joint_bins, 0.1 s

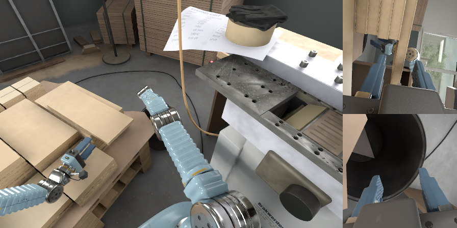R joints 10 86 -27 26 -20 45 -40, 754 -431 71, 28 -40 -87, 60 -64 49, 60. L joints 20 72 17 96 105 54 -93, 628 -11 186, 55 -84 0, 0 0 100, 44. Torso joints 255. Camera 40 -45 871, 57 -39 -73, -57 -82 0

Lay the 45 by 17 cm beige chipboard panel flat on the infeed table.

128 128 128 128 128 128 128 162 123 132 130 121 130 125 130 120 128
